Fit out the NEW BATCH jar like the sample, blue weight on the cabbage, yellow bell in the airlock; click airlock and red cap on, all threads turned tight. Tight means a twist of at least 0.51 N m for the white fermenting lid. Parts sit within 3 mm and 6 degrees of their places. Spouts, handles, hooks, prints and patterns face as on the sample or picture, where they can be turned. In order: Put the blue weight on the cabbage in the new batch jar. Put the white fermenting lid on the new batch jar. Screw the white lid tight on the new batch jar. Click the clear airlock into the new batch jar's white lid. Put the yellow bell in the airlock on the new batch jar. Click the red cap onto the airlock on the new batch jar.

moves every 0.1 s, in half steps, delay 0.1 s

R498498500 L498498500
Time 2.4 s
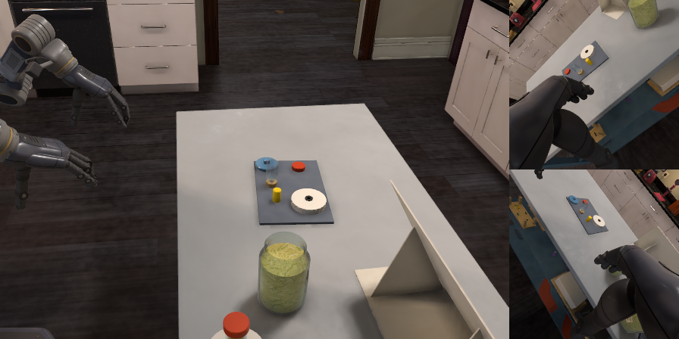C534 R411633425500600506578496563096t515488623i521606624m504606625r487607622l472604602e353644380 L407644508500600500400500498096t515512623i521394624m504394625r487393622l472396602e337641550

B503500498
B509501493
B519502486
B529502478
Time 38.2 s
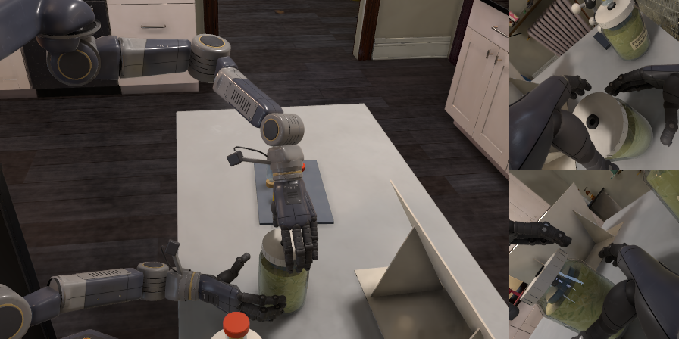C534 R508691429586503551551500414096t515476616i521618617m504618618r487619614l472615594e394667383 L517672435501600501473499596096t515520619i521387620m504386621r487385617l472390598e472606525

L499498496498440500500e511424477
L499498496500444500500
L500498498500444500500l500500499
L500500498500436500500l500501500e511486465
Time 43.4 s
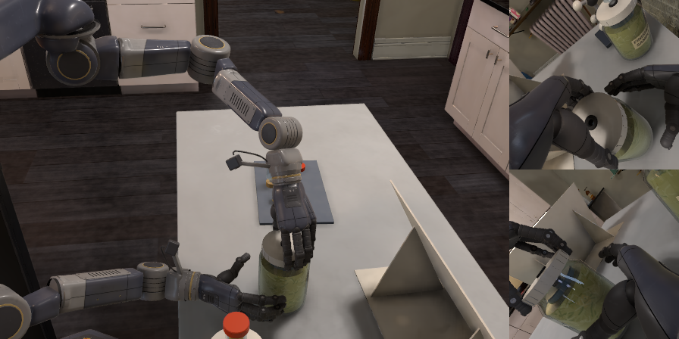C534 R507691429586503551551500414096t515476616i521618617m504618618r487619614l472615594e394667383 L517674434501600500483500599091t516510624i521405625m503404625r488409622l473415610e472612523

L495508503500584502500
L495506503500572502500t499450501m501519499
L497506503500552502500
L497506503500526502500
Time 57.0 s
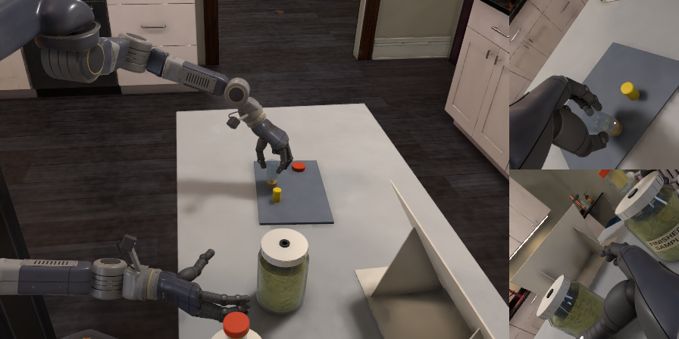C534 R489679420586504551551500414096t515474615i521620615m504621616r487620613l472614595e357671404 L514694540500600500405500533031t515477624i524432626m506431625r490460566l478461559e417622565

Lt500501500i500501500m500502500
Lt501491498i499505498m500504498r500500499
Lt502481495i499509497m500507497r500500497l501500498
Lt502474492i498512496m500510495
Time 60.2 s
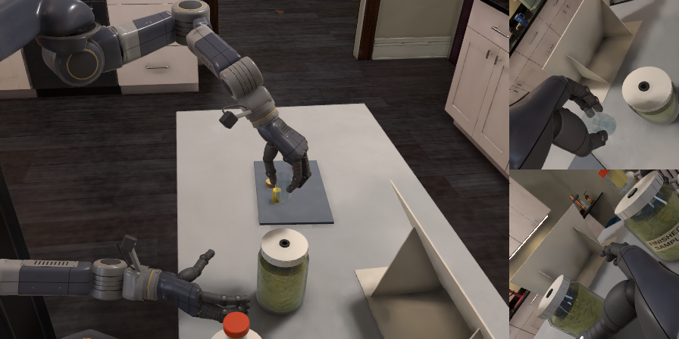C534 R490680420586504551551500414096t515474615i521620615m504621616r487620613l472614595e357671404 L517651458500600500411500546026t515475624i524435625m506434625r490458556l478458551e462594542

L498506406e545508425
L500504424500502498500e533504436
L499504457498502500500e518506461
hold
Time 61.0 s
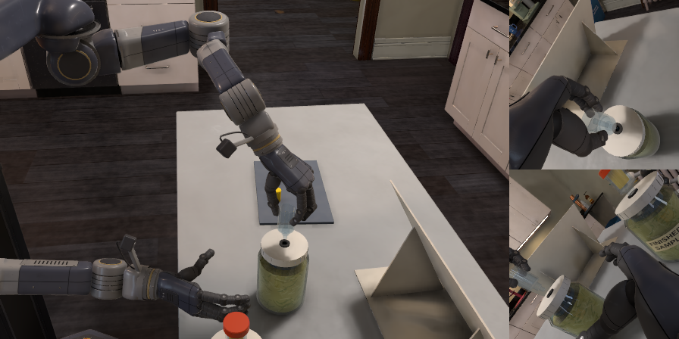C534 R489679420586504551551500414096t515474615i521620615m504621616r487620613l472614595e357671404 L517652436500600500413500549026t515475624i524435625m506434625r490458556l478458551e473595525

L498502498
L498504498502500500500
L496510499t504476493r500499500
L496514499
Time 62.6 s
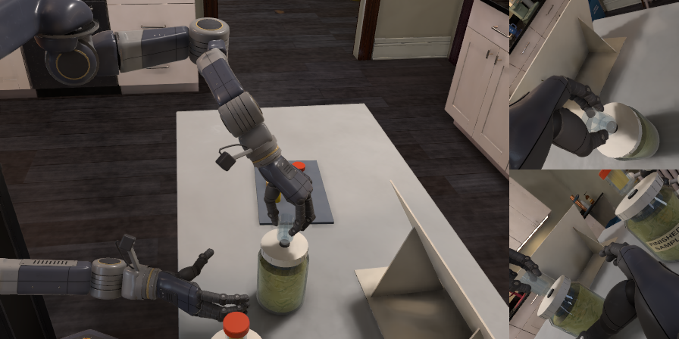C534 R489679420586504551551500414096t515474615i521620615m504621616r487620613l472614595e357671404 L517659435501600500413501549025t516475624i526436625m507435625r490457556l478458551e473599524

L496542501e501514496
L496542501e501516496
L496542501
hold
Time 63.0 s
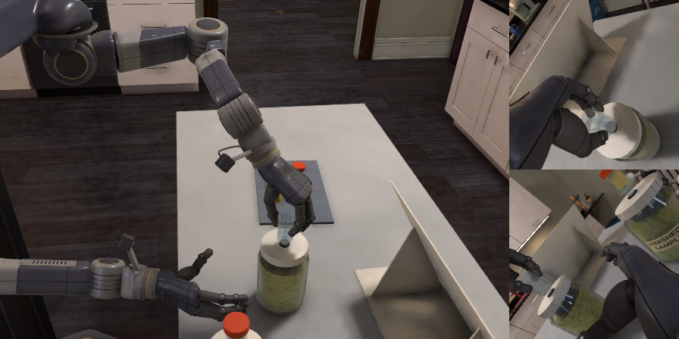C534 R489679420586504551551500414096t515474615i521620615m504621616r487620613l472614595e357671403 L517659435502600499413502549025t516475624i526437625m507435624r490457556l478458551e473599524

hold
L496534501
L496526501
L496518499
L496510499
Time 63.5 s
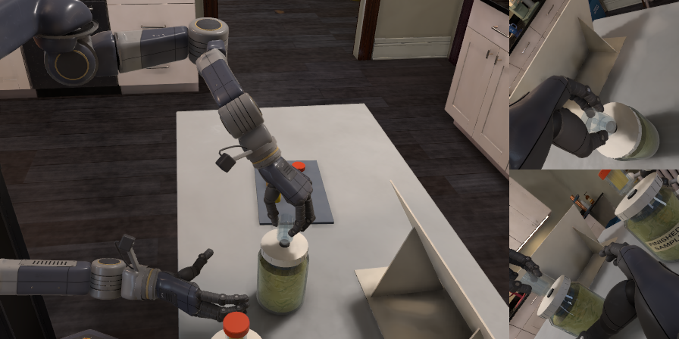C534 R489679420586504551551500414096t515474615i521620615m504621616r487620613l472614595e357671404 L517659435501600500413501549025t516475624i526437625m507435624r490457556l478458551e473599524

L496506499
L496502499
L496498499
L496496499
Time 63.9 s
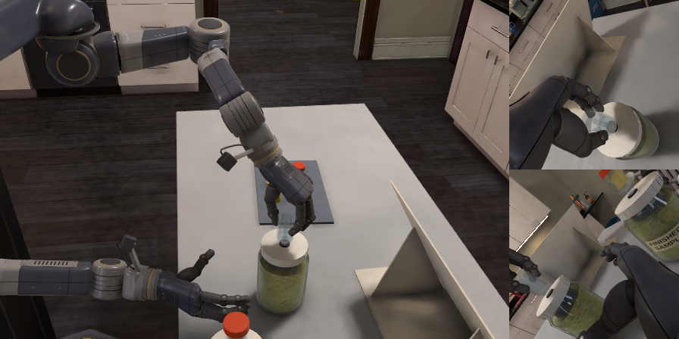C534 R489679420586504551551500414096t515474615i521620615m504621616r487620613l472614595e357671404 L517659436500600500413500549025t516475624i526436625m507435625r490457556l478458551e473598524

L496494499
L496492499
hold
hold
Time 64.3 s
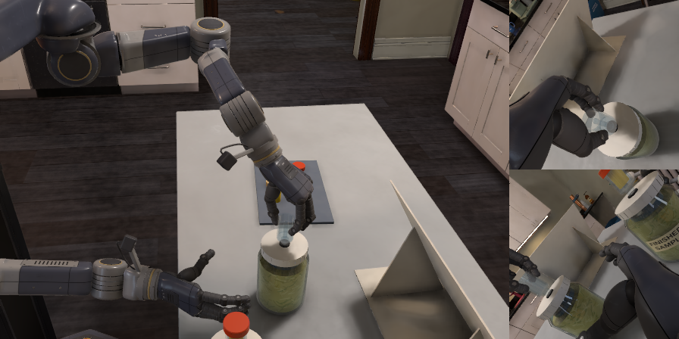C534 R490679420586504551551500414096t515474615i521620615m504621616r487620613l472614595e357671404 L517658436500600501413499549025t516475624i526436625m507435625r490457556l478458551e473598524

L496496499t502477493i497512497m499511496
L496498499t500501500i500501500m500501500
Lt500502500i500499500m500499500
Lt500502500i500498500m500498500
L496500499t500503499i500497499m500497499
Lt500506499i500492499m500492499r500501502l500501501
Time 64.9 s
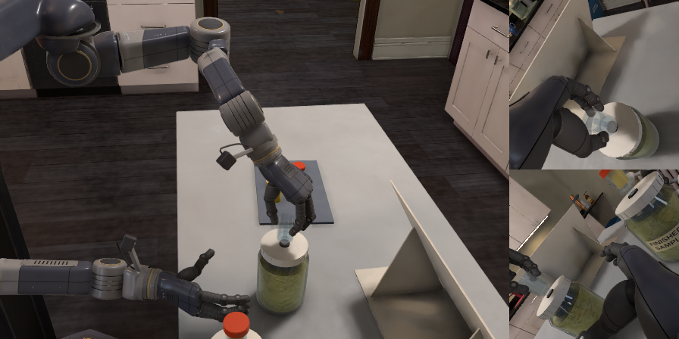C534 R490679420586504551551500414096t515474615i521620615m504621616r487620613l472614595e357671404 L517658436500600500413500549030t516478624i526434626m507432626r490457556l478458551e473598524

L498492498t500506500i499490499m499489499r500503503l501502505
L498482498i498493500m499494500r500502506l500501503e501484496
L498462500t499501501r500501504l501502505e500476500
L498446500m500501501l501501504e500470498
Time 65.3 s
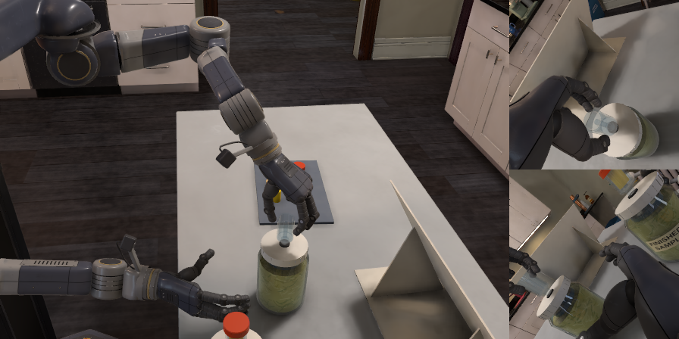C534 R489679420586504551551500414096t515474615i521620615m504621616r487620613l472614595e357671404 L517656435500600500413500549046t516484624i525424625m507423625r490460559l478460554e473597524

L498444500r500500502
L498454498t500499500r500500502l500500502
L498474498i499500500r500500502l500500502
Lr500500502
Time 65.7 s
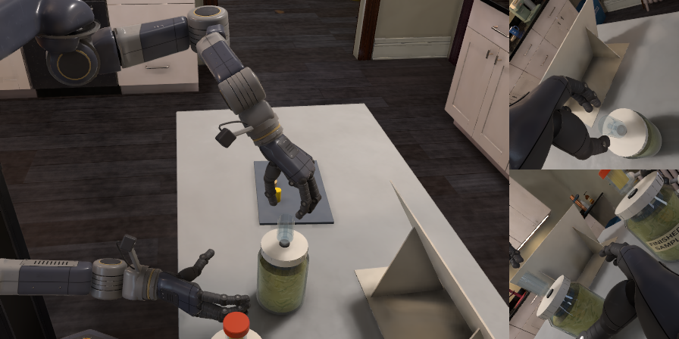C534 R489679420586504551551500414096t515474615i521620615m504621616r487620613l472614595e357671404 L517646435500600500413500549045t515484624i524424625m507423625r490460563l479461558e473591525

L498498500r500500502
Lr500500502
hold
hold
L496500501
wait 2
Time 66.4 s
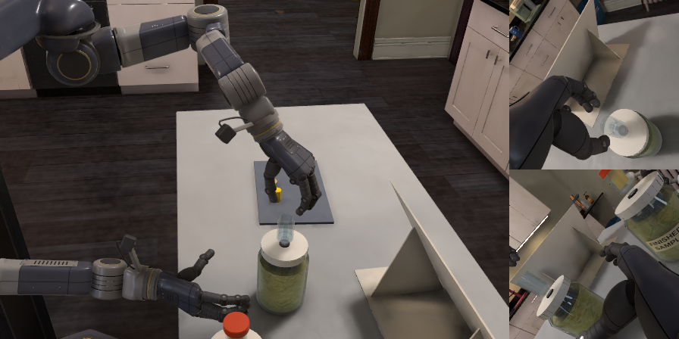C534 R489679420586504551551500414096t515474615i521620615m504621616r487620613l472614595e357671404 L517645436500600500413500549045t515483624i523424625m507423625r490460566l479461560e472591525

hold
Li500498501m500501499
Lt500507501i499491502m499510495
Lt500517501i496481501m498525479
Lt500525500i495476499m499531460
Lt500522498i494480497m501520461
Li495490497m501508474
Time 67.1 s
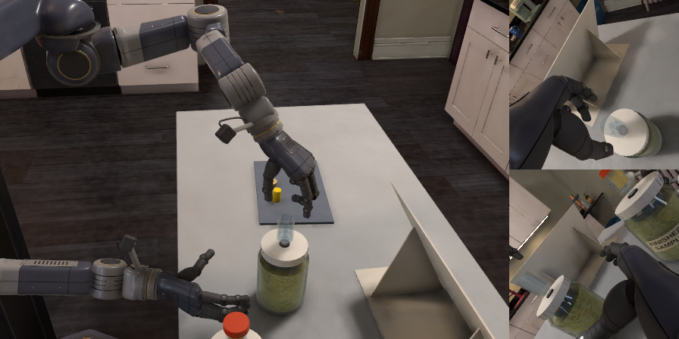C534 R489679420586504551551500414096t515474615i521620615m504621616r487620613l472614595e357671404 L517645436500600500413500549057t515499625i520405627m505449604r490460566l479461560e472591525

Lm501501488
Lm500501494
hold
L501502506t500493501i499508500m500500498
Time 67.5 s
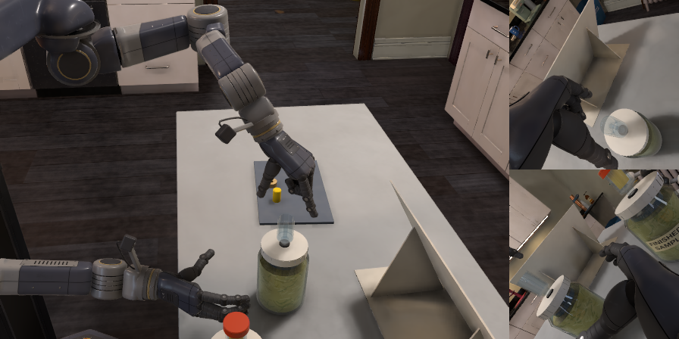C534 R489679420586504551551500414096t515474615i521620615m504621616r487620613l472614595e357671404 L517645436500600500413500549070t515512623i515398625m506457576r490460566l479461560e472591525

L506510519502502498500t500489501i500512500
L513522540505506497500t500486501
L518534564509508494500t500488500i500511500e480512541
L522544583511510494500t500488500i500513500e474512549
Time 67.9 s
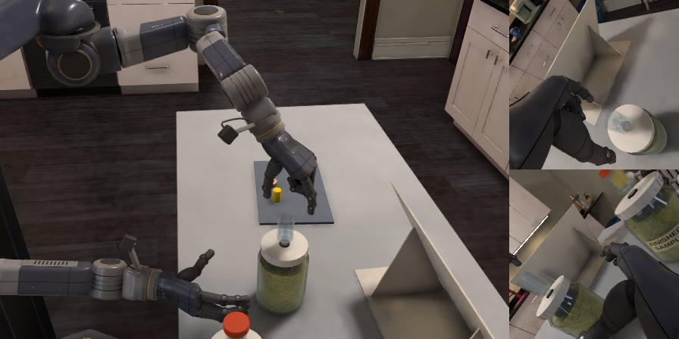C534 R489679420586504551551500414096t515474615i521620615m504621616r487620613l472614595e357671404 L519647440501600502414500551053t515501624i515409625m506457574r490460566l479461560e471592528

L521548590511512494500t500488500i500513500e467516556
L518552592510510492500t500488500i500511500e465522555
L512552594510510492500t500490500i500505500e460522553
L508552594510512492500t500501500i500501500e456522552
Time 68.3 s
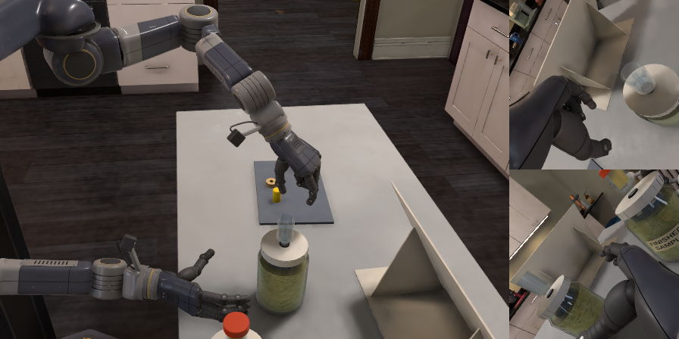C534 R489679420586504551551500414096t515474615i521620615m504621616r487620613l472614595e357671404 L524658460507599510418500557032t515486625i515424625m506457574r490460566l479461560e464596540

L504552595510512492500t501491499i501512498m500500499r500500499l500500499e455518548
L498552597512510491500t500499500i500502500m500500501r500500501l501500500e451518547
L492550596512510491500t501489499i501509499m500500499r500500499l500500499e450518543
L487550595510512492500t499500500i499495501m500500501r500500501l501500500e449514539
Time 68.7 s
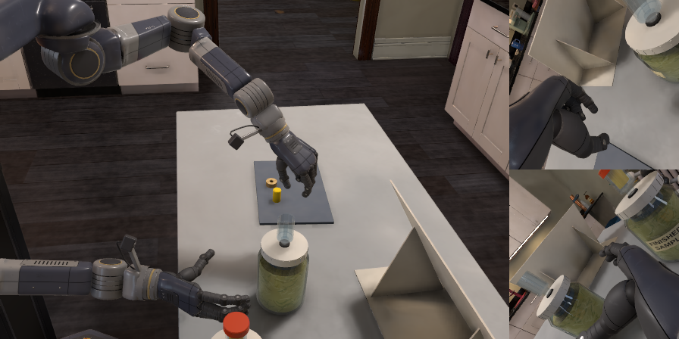C534 R489679420586504551551500414096t515474615i521620615m504621616r487620613l472614595e357671404 L526670481514597517423500564020t515479624i516432624m506457574r490460566l479461559e454600551

L483552594510512490500e445514538
L479550594510510490500e442508537
L473552594509510492500
L472548588509510492500t500501500
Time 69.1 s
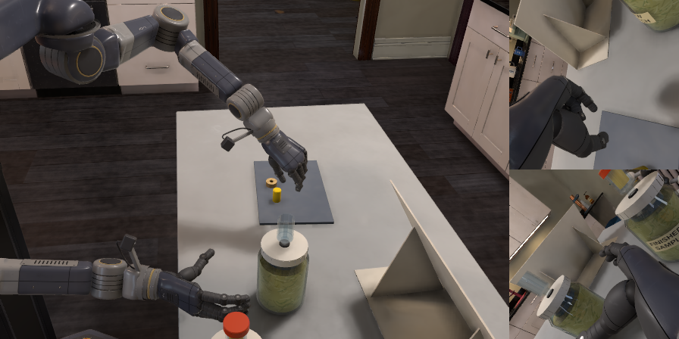C534 R489679420586504551551500414096t515474615i521620615m504621616r487620613l472614595e357671404 L523681502523595523429500570022t515479624i515428625m506457574r490460566l479461559e442603560

L472542578508510490500
L476530558507508492500
L485516534
L493506514502502500500
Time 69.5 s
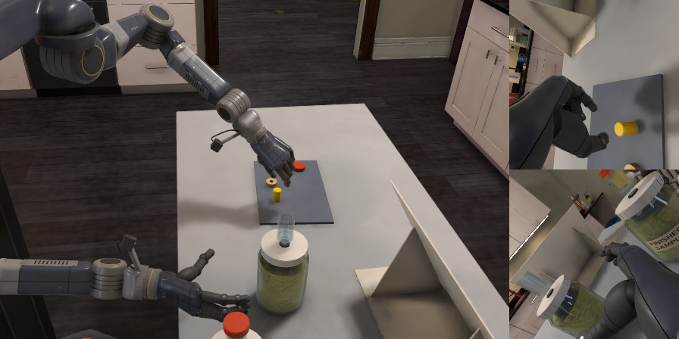C534 R489679420586504551551500414096t515474615i521620615m504621616r487620613l472614595e357671404 L518691519531592526434500575023t515479624i515427625m506457574r490460566l479461559e432603564

hold
L498498498
hold
hold
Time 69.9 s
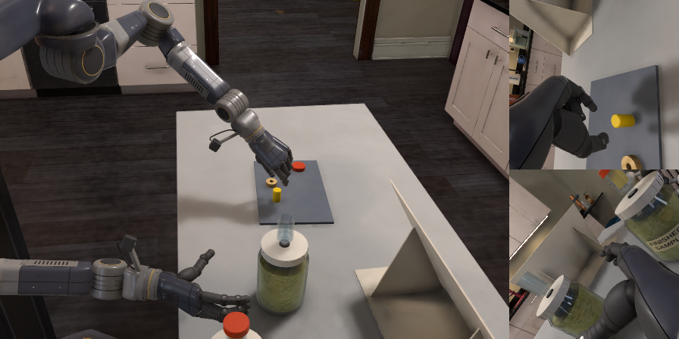C534 R490679420586504551551500414096t515474615i521620615m504621616r487620613l472614595e357671404 L518692521531591527435500576023t515479624i515427625m506457574r490460566l479461559e432601564

L498508498
L497518497
L497530497
L496538499t500496500i500505500
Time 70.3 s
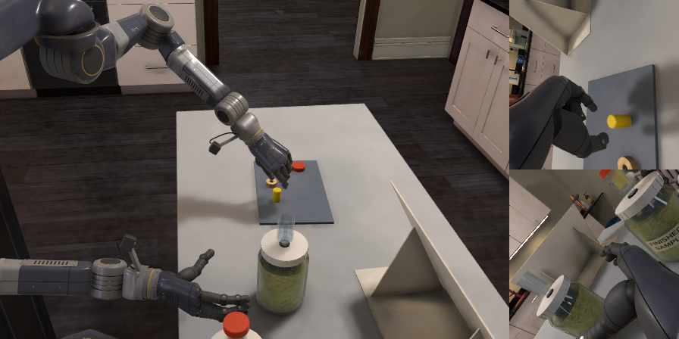C534 R489679420586504551551500414096t515474615i521620615m504621616r487620613l472614595e357671404 L517695521531591526435500576023t515479624i515427625m506457574r490460566l479461559e432603564

L496534499t500495500
L498524500i500506500
L498512498t500496500i500506500
Lt500497500i500506500
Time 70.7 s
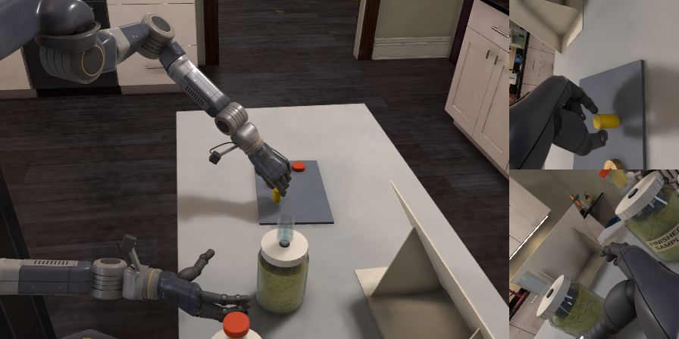C534 R490679420586504551551500414096t515474615i521620615m504621616r487620613l472614595e357671404 L517702521531591527435500576015t515475624i515432626m506457574r490460566l479461559e432610563

Lt500497500i500506500
Lt500496500i501506500
Lt501500500i500502499
Lt501496499i501506498m500500499r500500499
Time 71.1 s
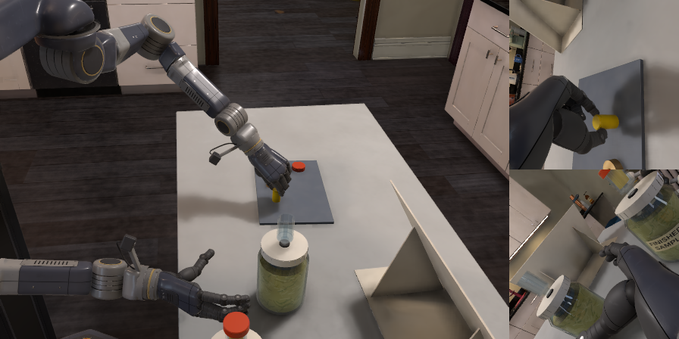C534 R489679420586504551551500414096t515474615i521620615m504621616r487620613l472614595e357671404 L517702521531591527435500576011t515473625i515438626m506457574r490460566l479461559e432610563

Lt501491498i501509497m500500497r500500497l500500498
Lt501487497i502510497
Lm500500497r500500497l500500497
Li502511497m500500497r500500497
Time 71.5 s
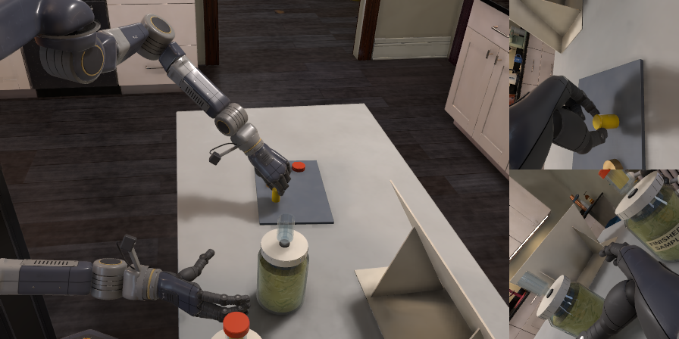C534 R490679420586504551551500414096t515474615i521620615m504621616r487620613l472614595e357671404 L517702521531591527435500576009t515472624i516439625m506457572r490460564l479461558e432610563

L498496498m500500497r500500497l501500498
L498488498m500500497r500500497l501499498
L496474499m500500497r500500497l500499498
L491448496500506500500
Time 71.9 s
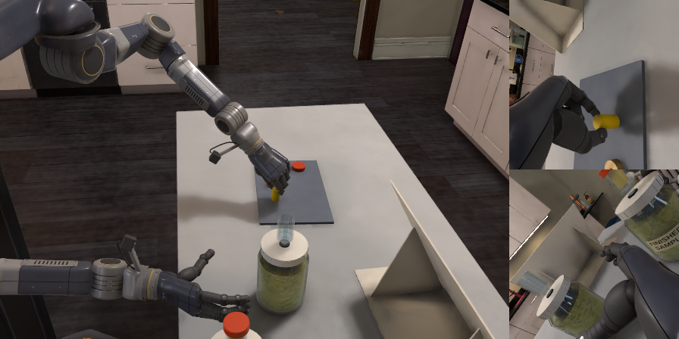C534 R490679420586504551551500414096t515474615i521620615m504621616r487620613l472614595e357671404 L517700521531591527435500576009t515472624i516439626m506456568r490460561l479460555e432610563

Re498500500 L486424491500510500500m500500497r500499497l500500498e518394500
L485420485500512500500
L484428481500512500500m500500497l500499498e515400485
L483430479500512500500e487444497
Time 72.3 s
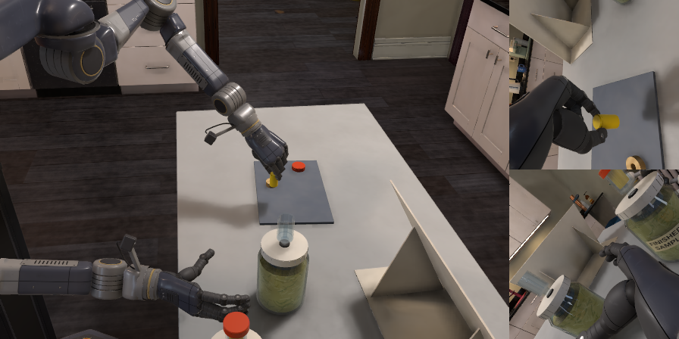C534 R489679420586504551551500414096t515474615i521620615m504621616r487620613l472614595e357671404 L515685519533591524441500581009t515472624i516439626m507456565r490459558l479460553e435590563

L480422465500514500500t501488497m500499498r499499499l500499499e465474509
L479412449500518500500e465478509
L480412435500520500500
L482418424500520500500r500498499e495482497
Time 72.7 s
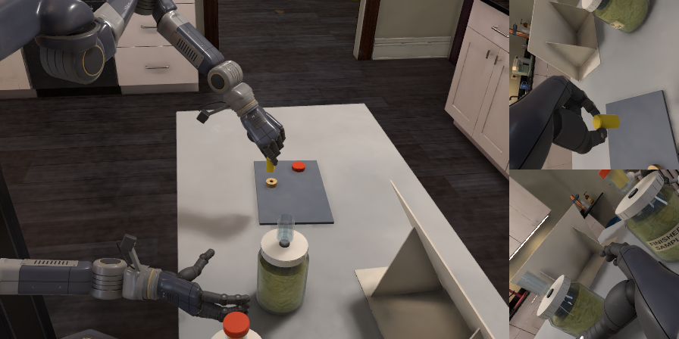C534 R489679420586504551551500414096t515474615i521620615m504621616r487620613l472614595e357671404 L511668511536591520451500587009t515472624i516439626m507455563r490459557l478459552e429581563

L486428415500518500500e507496496
L487436409498518500500e518508496
L490444404498518500500e535518491
L493452401500518500500e551516481
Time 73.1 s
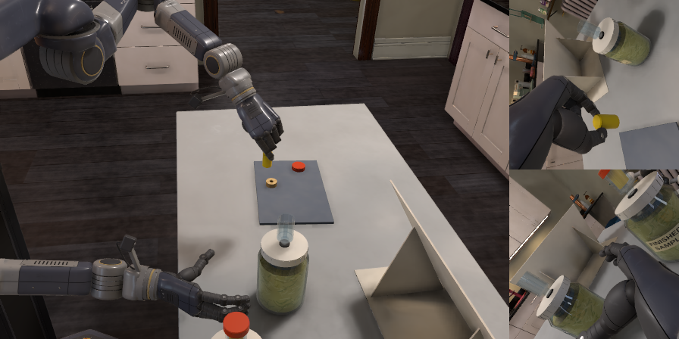C534 R490679420586504551551500414096t515474615i521620615m504621616r487620613l472614595e357671404 L509653492538591515464500593010t515472624i516439626m507455563r490457556l478458551e431578562

L494460395500518500500e564520472
L498464392500520500500
L501470391500520500500e574516456
L503476391498518500500e577524447
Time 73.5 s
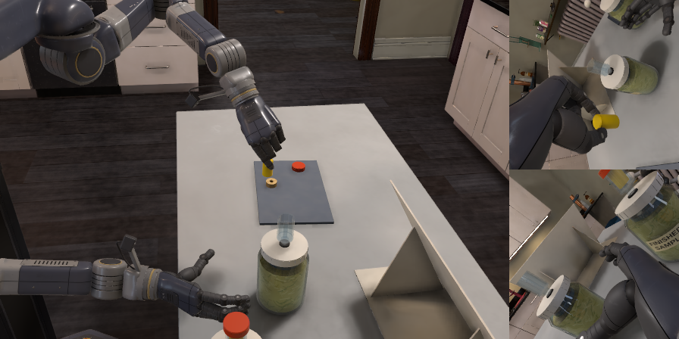C534 R490679420586504551551500414096t515474615i521620615m504621616r487620613l472614595e357671404 L508644469540591509478500597009t515472624i516439626m507455563r490457556l478458551e444581557

L508484392498518498500
L514490393500518498500
L522496403500518500500
L528502418500516500500
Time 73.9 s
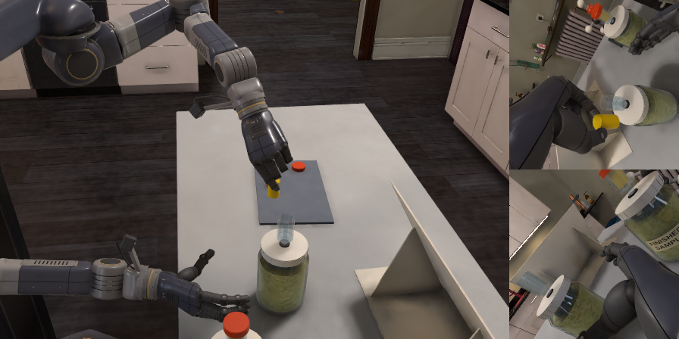C534 R489679420586504551551500414096t515474615i521620615m504621616r487620613l472614595e357671404 L511642446541591504491500600009t515472624i516439626m507455563r490457556l478458551e460585543

L524504448500510498500e533512454
L515502472500506498500
L506500491
hold
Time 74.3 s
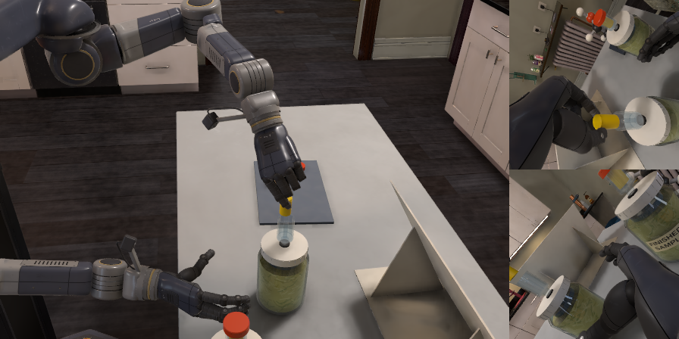C534 R490679420586504551551500414096t515474615i521620615m504621616r487620613l472614595e357671404 L516643435541591501498500600009t515472624i516439626m507455563r490457556l478458551e468588533

hold
hold
L500502498498500500500
L500506498
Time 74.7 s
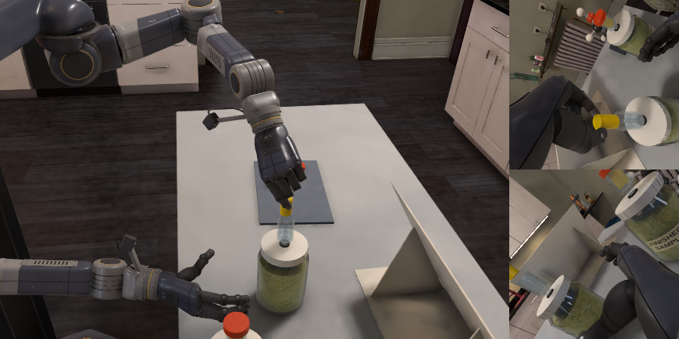C534 R489679420586504551551500414096t515474615i521620615m504621616r487620613l472614595e357671404 L517643435541591501498500600009t515472624i516439626m507455563r490457556l478458551e468588532

L500514500
L498522500498500498500
L498528498
L498528498500500500500
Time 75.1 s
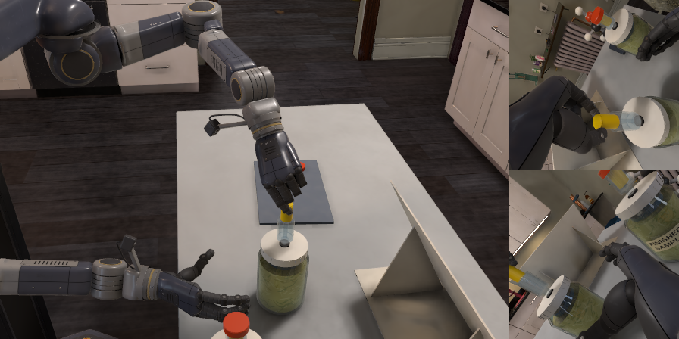C534 R489679420586504551551500414096t515474615i521620615m504621616r487620613l472614595e357671404 L517647435541591499498502600009t515472624i516439626m507455563r490457556l478458551e468591533

L498522498
L498512498t502491498i501508498e502502498
L496506499t500497499i500503499e502496498
L496504499t500501500i500499500
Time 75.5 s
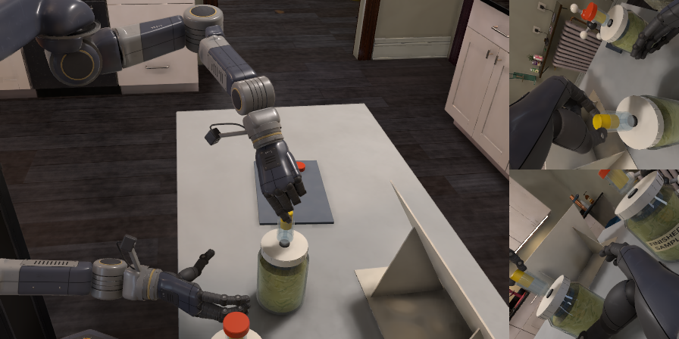C534 R490679420586504551551500414096t515474615i521620615m504621616r487620613l472614595e357671404 L517651435541591499498501600010t516472624i516439626m507455563r490457556l478458551e469593532

Lt500502500i500498500
Lt500503500i500497500
Lt500504500i500496500
Lt500505500i500492500m500501505r500502504l500501502
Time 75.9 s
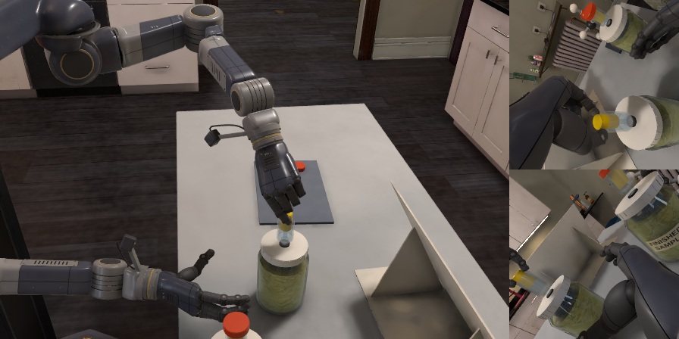C534 R489679420586504551551500414096t515474615i521620615m504621616r487620613l472614595e357670404 L517652435541591499498501600014t515475624i516436626m507455563r490457556l478458551e469593532

Lt500502500m500501506r500501503l501502506
Li499496500m500500507r500502507
Lm500500506r500500504l500501502
Lm500500505r500500504l500500502
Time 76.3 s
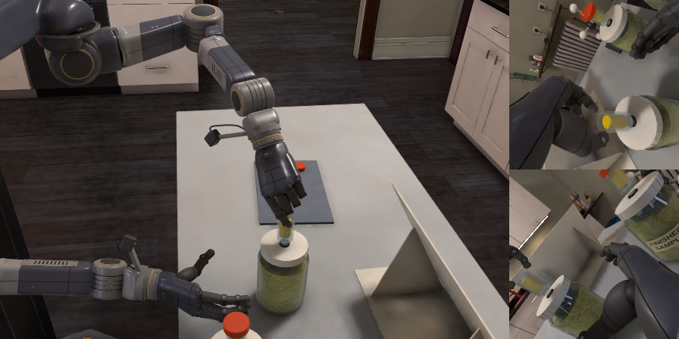C534 R489679420586504551551500414096t515474615i521620615m504621616r487620613l472614595e357670404 L517652435541591499498501600020t515477624i515429626m507456570r490459561l479461557e469593532

Lm500500502r500500502l500500502
Lm500500502r500500502
Lt500502500i500498500r500500502
L498492500t500510500i500490500r500501501l501500501
L498482502t500511500i500490500r500501501
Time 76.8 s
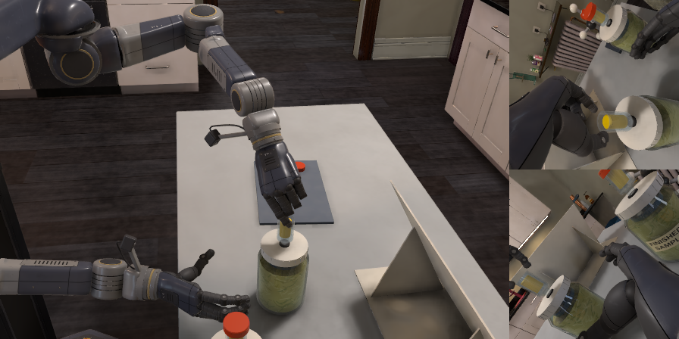C534 R489679420586504551551500414096t515474615i521620615m504621616r487620613l472614595e357670404 L517652435541591499498501600020t515478624i515429626m507457574r490459565l478461559e469593532

L500474520500496500500
L503472542500492500500
L507482572500486500500e468488544
L512498594500482500500e457494556
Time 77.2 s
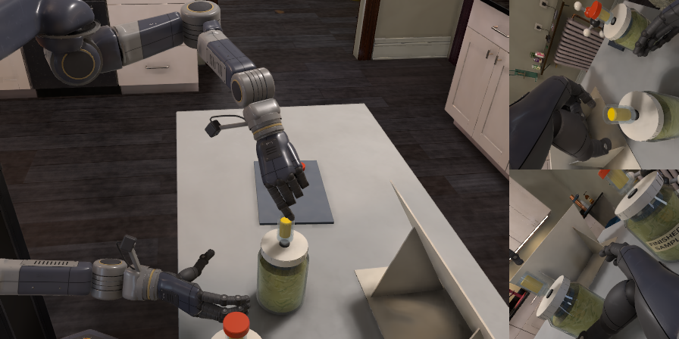C534 R490679420586504551551500414096t515474615i521620615m504621616r487620613l472614595e357670404 L518647440541591501495501600035t515488624i515419626m507456574r490460566l479461559e466591536

L514512603500480498500e449502560
L512524606502480498500e447512558
L512530604502480500500e448516552
L513532601500480500500e448518546
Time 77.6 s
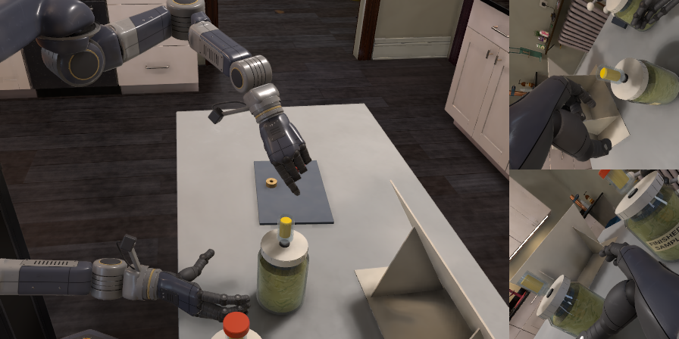C534 R489679420586504551551500414096t515474615i521620615m504621616r487620613l472614595e357671404 L521649462541591506481502598036t515488624i515419626m507456574r490460566l479461559e455592549

L513536599500480500500e451520539
L513536599502480500500e456520532
L513540601502480500500e457524528
L513540599502480500500e460528523
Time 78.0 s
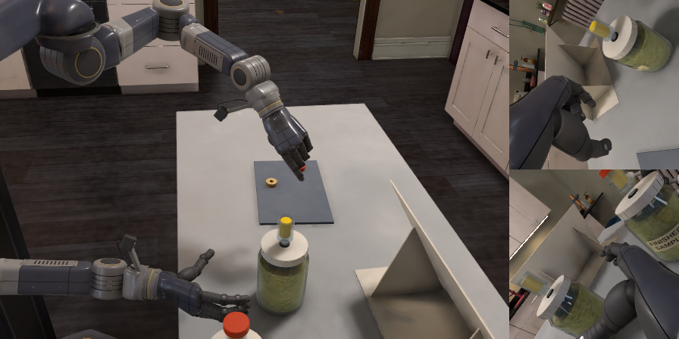C534 R489679420586504551551500414096t515474615i521620615m504621616r487620613l472614595e357671404 L524657485539591513467501594036t515488624i515419626m507456574r490460566l479461559e444596558

L511542598502480500500e459528521
L513544598502480500500e466526515
L513546598500480500500e466530513
L513548598500480500500e473536508
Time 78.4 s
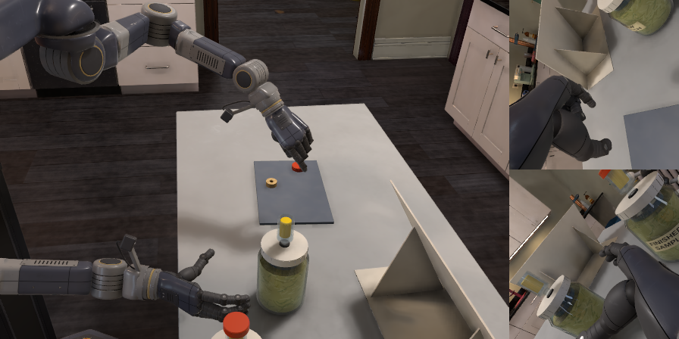C534 R489679420586504551551500414096t515474615i521620615m504621616r487620613l472614595e357671404 L527667507537591519453501588036t515488624i515419626m507456574r490460566l479461559e435602563

L512548596502480500500e477536505
L512548596502480500500e482534502
L512548596502480500500e485536499
L512550594502480500500e491542494
